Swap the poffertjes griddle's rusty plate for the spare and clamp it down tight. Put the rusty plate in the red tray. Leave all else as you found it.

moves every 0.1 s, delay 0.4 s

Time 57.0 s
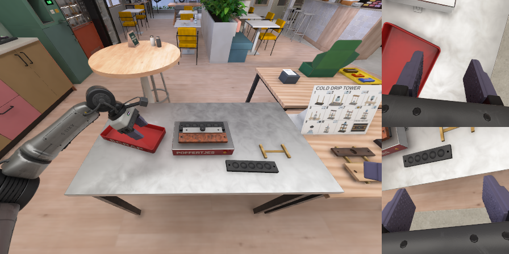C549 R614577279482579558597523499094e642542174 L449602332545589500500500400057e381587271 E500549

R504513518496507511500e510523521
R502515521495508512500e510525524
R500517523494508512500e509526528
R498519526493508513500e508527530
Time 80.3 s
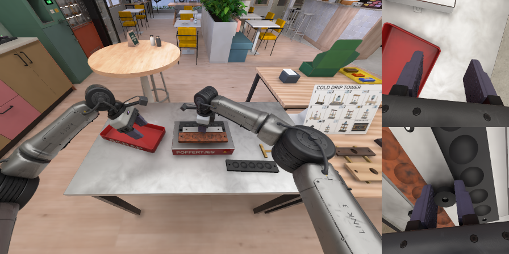C549 R514622352500600500502500600027e570574292 L449601332545589500500500400057e381587271 E500549

R499500500501448500500
R499500500500448500500
R499500500500449500500
R500500500501457500500
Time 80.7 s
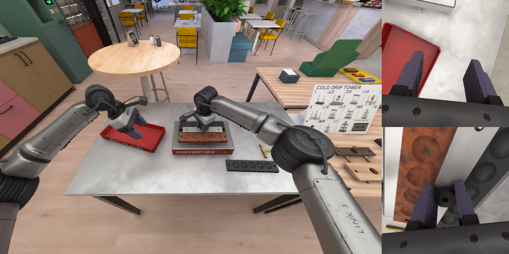C549 R514622352500600500431500572027e570574292 L449601332545589500500500400057e381587271 E500549

R500500500500468500500
R500500500500482500500
hold
hold
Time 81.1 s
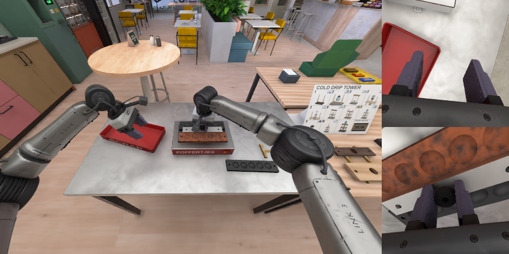C549 R514622352500600500400500503027e569574292 L449601332545589501500500400057e381587271 E500549

R500500500500500500511
hold
hold
hold
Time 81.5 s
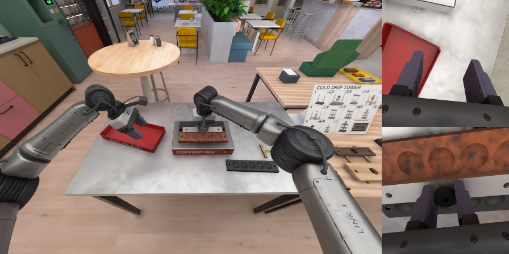C549 R514622352500600500400500492027e569574292 L449601332545589500500500400057e381587271 E500549

hold
hold
R500500500500502500500
R500500500500512500500
R500500500500525500500
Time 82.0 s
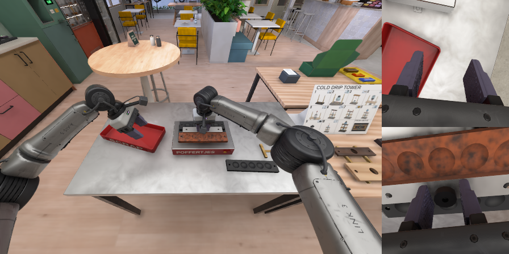C549 R514622352500600500400500492038e569574292 L449601331545589500500500400057e381587271 E500549

R500500500500538500500
R500500500501547500500
R500500500501551500500
R500500500500552500500
R500500500500553500500
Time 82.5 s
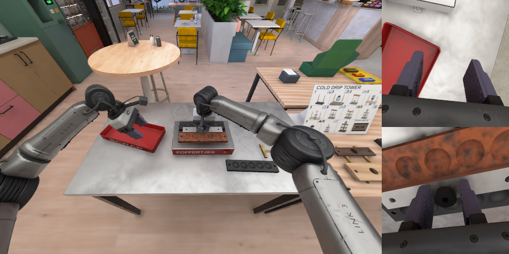C549 R514622352500600500402500518038e569574292 L449601331545589500500500400057e381587271 E500549

R500500500500552500500
R500500500500552501500
R500500500500552501500
R500500499500553500500
